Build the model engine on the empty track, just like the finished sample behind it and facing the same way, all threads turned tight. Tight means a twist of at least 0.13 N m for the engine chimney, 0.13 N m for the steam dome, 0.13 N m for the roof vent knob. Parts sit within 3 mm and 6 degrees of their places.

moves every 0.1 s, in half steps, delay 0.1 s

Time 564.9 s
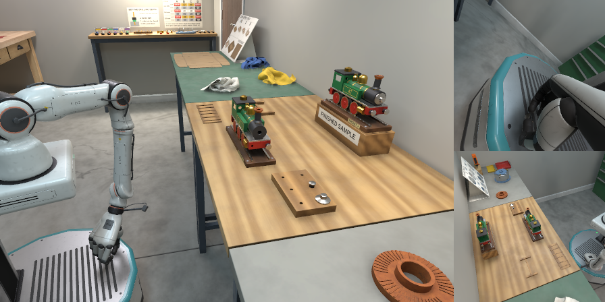C529 R383748463484599495486493401005t524547655i526585657m509562605r486557594l470556585e400585509

Rt500503500i500495500
Rt500503500i500494500
Rt500504500i501494500
Rt500499499i500499499
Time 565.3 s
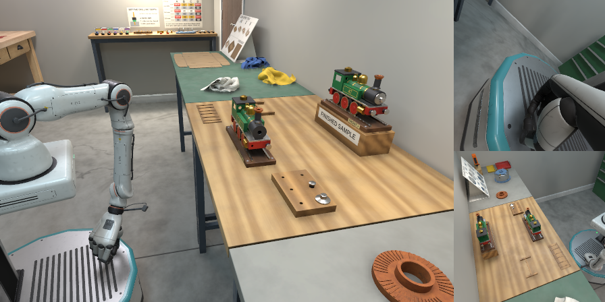C529 R383748463484599495486493401000t524550655i526580658m509562605r486557594l470556585e400585509

Rt500501499i500498498m500500499r500500498l501500498
Rm500500496r500500496l501500496
Rt501503499i501497499m500500495r500500496
Ri500498499m500500495r500500496l500501497
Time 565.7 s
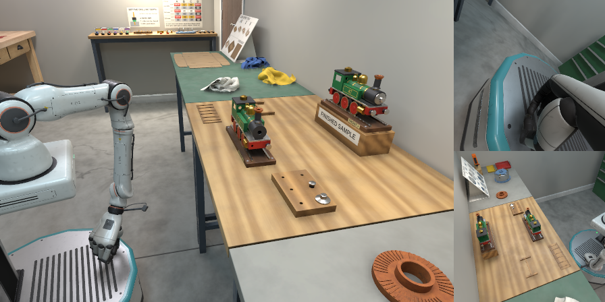C529 R383748463484599495486493401000t524549655i526579656m509562601r486557590l470556581e400585509

Rm500500496r500501497l500501497
Rm500501497r500501497
Rr500501498
R500496500
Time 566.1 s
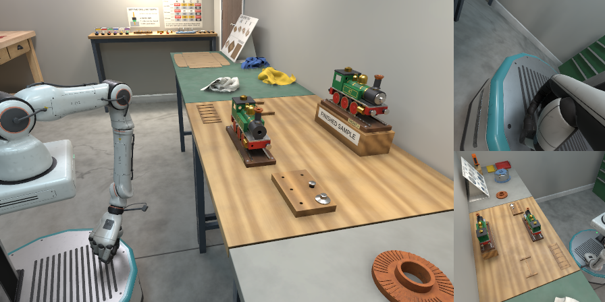C529 R383748463484599495486493401000t524550655i526579656m509563597r486558587l470557578e400585509

R500492500
R500490500
R500490500
R501490498
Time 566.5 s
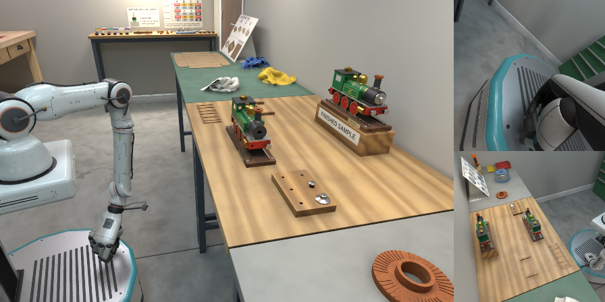C529 R383747463484599495486493401000t525550655i526579656m509563597r486558586l470557578e400583509

R500490497
hold
hold
hold
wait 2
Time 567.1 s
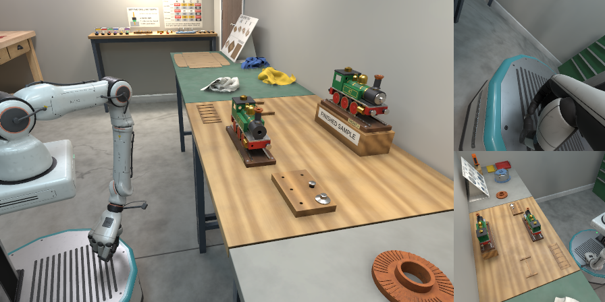C529 R383745463484599495486493401000t525550655i526579656m509563597r486558586l470557578e400582509

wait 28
R501488498
R504476498499502502500
R506464499499504502500
R507454498499504502500
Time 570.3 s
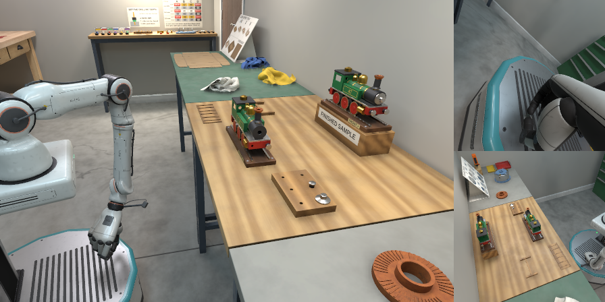C529 R384741463483598495484492402000t525550655i526579656m509563597r486558586l470557578e401577509

R510442498499506502500
R513430497497506500500
R514416499497508500500
R516406500499510502500
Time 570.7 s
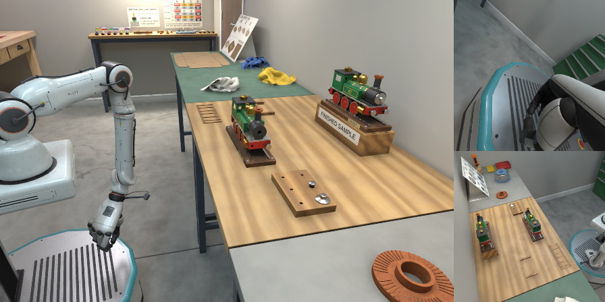C529 R386725462482598495479491403000t525550655i526579656m509563597r486558586l470557578e404562505

R518406500499510502500
R520402501500510500500
R520404504501510498500
R520404504504510498500
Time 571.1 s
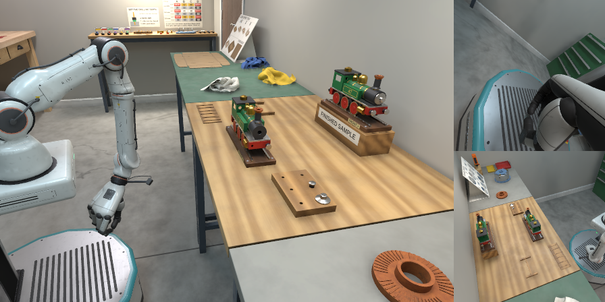C529 R390707463481598497473492404000t525550655i526579656m509563597r486558586l470557578e405546499

R522404505504510498500
R523404506505512497500
R526406506507512495500
R526408506508512494500
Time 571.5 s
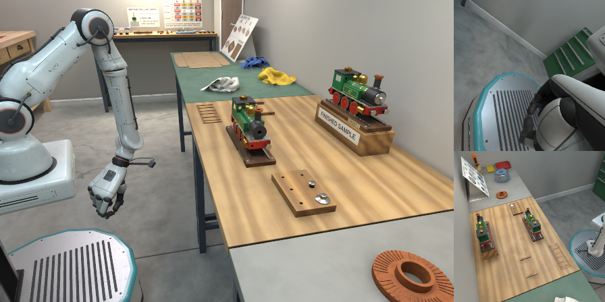C529 R395686464484599503465497406000t525550655i526579656m509563597r486558586l470557578e401524486

R528408507509514495500
R530410507511514493500
R536410507512514492500
R537410505513516490500
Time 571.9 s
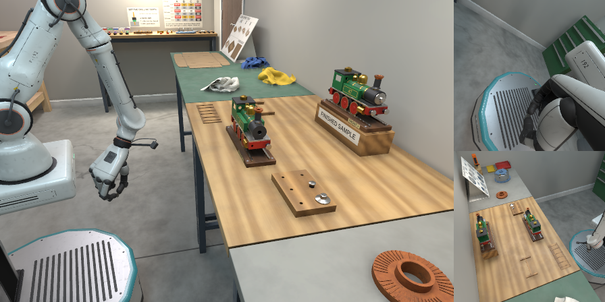C529 R402666466490599512456506410000t525550655i526579656m509563597r486558586l470557578e391505470

R539412504513516490500
R540414502515516489500
R544414500515516489500
R547416497513518487500
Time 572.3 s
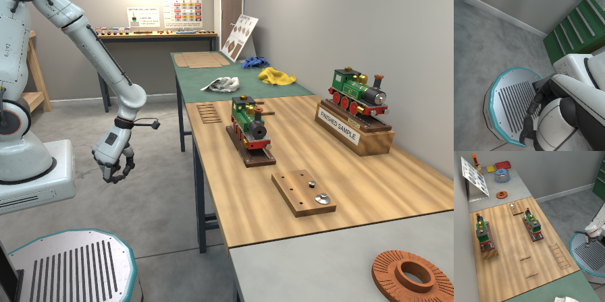C529 R411646467500597524447520418000t525550655i526579656m509563597r486558586l470557578e376493453

R549416494513518487500
R549418491515518489500
R551418485515520489500
R552420481513520490500
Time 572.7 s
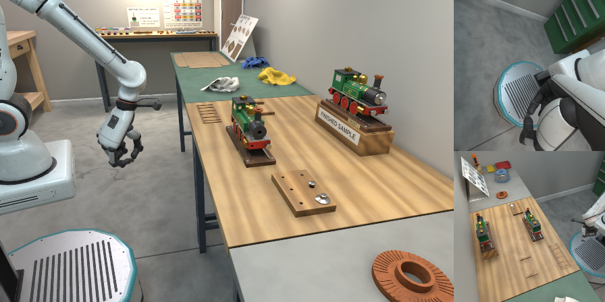C529 R422628466512593534438533429000t525550655i526579656m509563597r486558586l470557578e361488442

R555420475513520490500
R554426472511520491500
R555428468511520491500
R556430464512520492500
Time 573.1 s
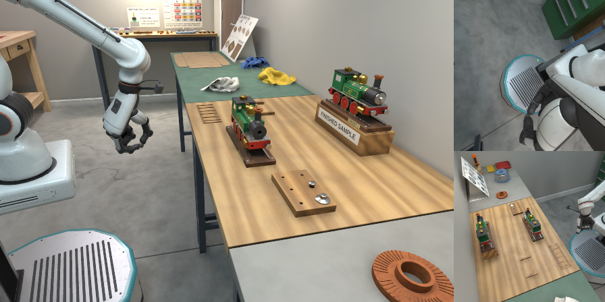C529 R434611461524589539431544442000t525550655i526579656m509563597r486558586l470557578e352487437

R559432458511520493500
R560434456511520493500
R561438455511520493500
R562440450509518495500
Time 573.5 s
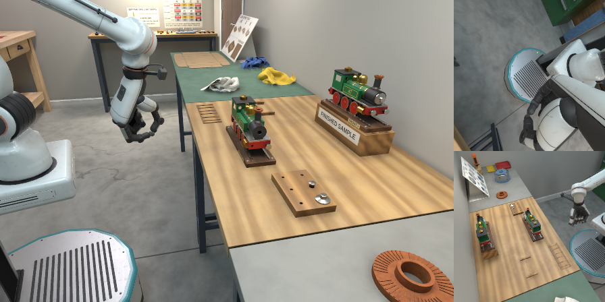C529 R447596452534584543426552457000t525550655i526579656m509563597r486558586l470557578e350487437

R564446449509516495500
R565448447509516495500
R566452446509516495500
R566456446509514495500
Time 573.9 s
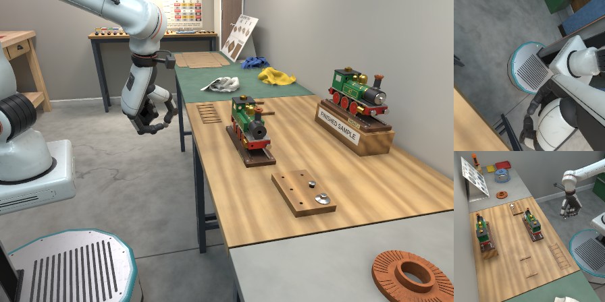C529 R461584441542579544423557471000t525550655i526579656m509563597r486558586l470557578e357488436

R569460446509512492500
R573462444509510492500
R572466445508510494500
R575468445509510492500
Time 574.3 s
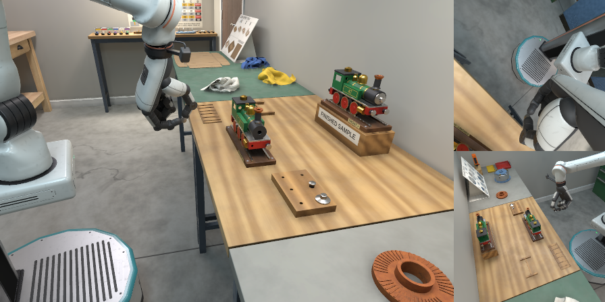C529 R476575429548575546423561482000t525550655i526579656m509563597r486558586l470557578e368489433

R576472446508508491500
R576476446508506491500
R578480448506504490500
R580482447506504487500
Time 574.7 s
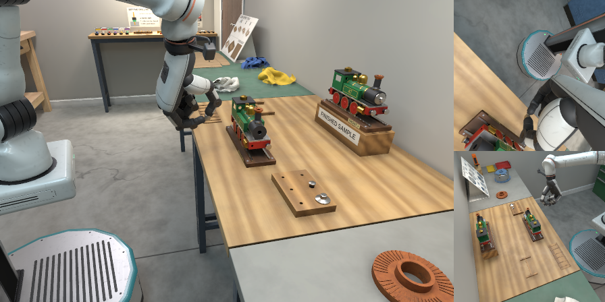C529 R493569417554569548425565490000t525550655i526579656m509563597r486558586l470557578e382494426

R581484450506504487500
R581486450506502487500
R576488456504502485500
R564490464502502486500
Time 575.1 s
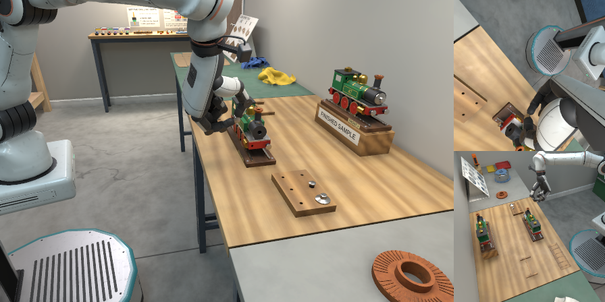C529 R511565406559563550430571493000t525550655i526579656m509563597r486558586l470557578e397503418

R553492471500500487500
R543494476500500487500
R533496483
R522494490501502493500
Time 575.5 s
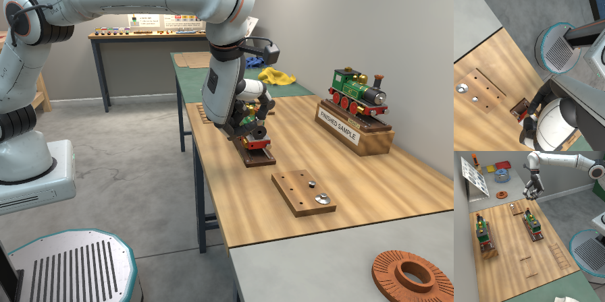C529 R523564400563558551435576494000t525550655i526579656m509563597r486558586l470557578e406512413

R511496493499502494500
R501496498
hold
hold
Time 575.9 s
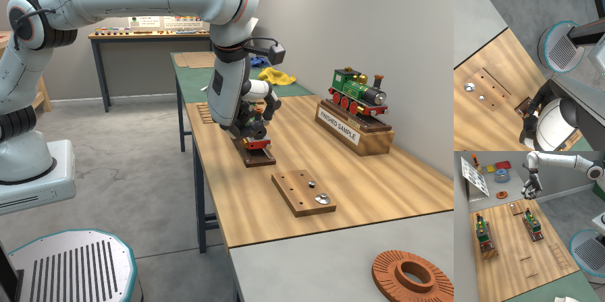C529 R525563398565557550437577494000t525550655i526579656m509563597r486558586l470557578e408514412

hold
hold
hold
R496498502
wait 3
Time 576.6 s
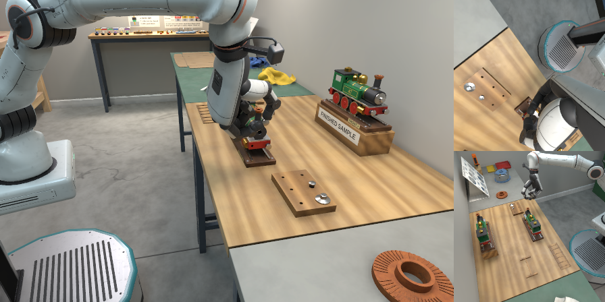C529 R525563398565557550437578494000t525550655i526579656m509563597r486558586l470557578e407514412

R495516509
R494538516497500500500
R494560523496500499500
R490574528494500498500
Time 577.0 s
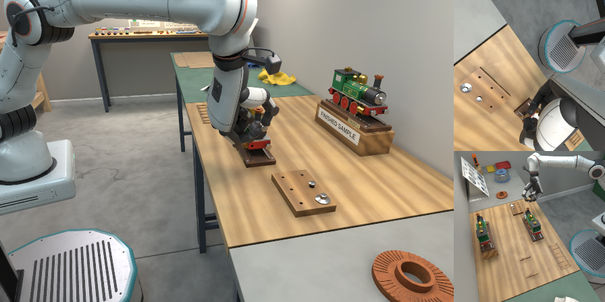C529 R524571401565557550437578493000t525550655i526579656m509563597r486558586l470557578e405511414

R487580531
R488570529496500499500
R489552525
R491530524497500500500
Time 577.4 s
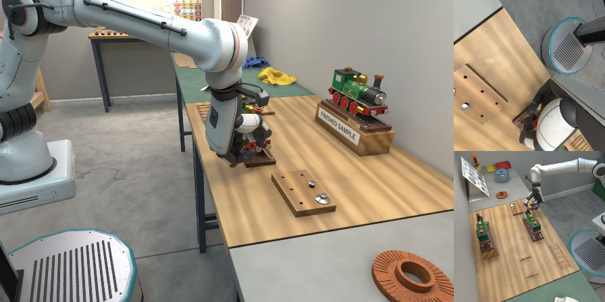C529 R523586407566558548438578491000t525550655i526579656m509563597r486558586l470557578e403508417

R492514519
R493502515
R496496507
hold
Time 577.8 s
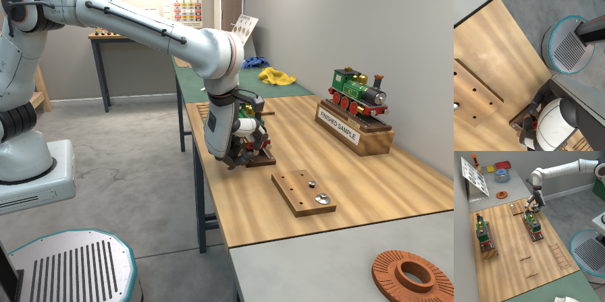C529 R522589410566558548438578490000t525550655i526579656m509563597r486558586l470557578e402506419

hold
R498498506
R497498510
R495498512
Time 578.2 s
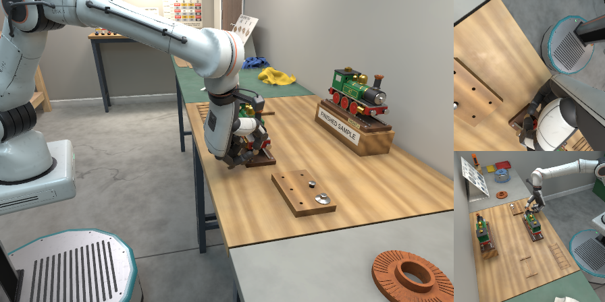C529 R522589411566558548438578490000t525550655i526579656m509563597r486558586l470557578e402507419

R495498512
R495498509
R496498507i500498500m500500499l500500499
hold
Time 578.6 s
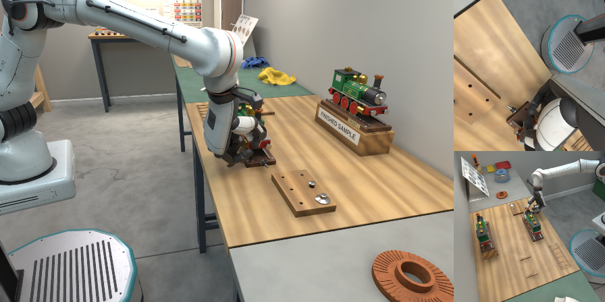C529 R521589413566558548438578490000t525552654i526578656m509563597r486558586l470557578e401506420

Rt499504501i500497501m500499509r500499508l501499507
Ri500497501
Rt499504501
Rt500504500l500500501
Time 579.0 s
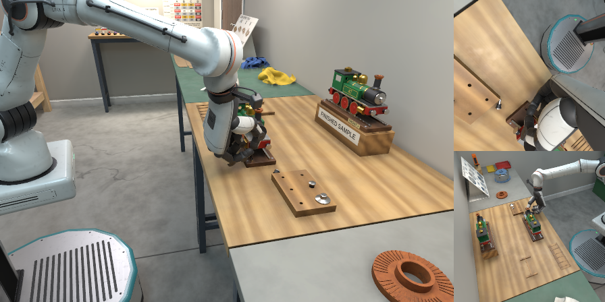C529 R522589413566558548438578490000t524555655i526575657m509561604r486557594l470556584e401506421

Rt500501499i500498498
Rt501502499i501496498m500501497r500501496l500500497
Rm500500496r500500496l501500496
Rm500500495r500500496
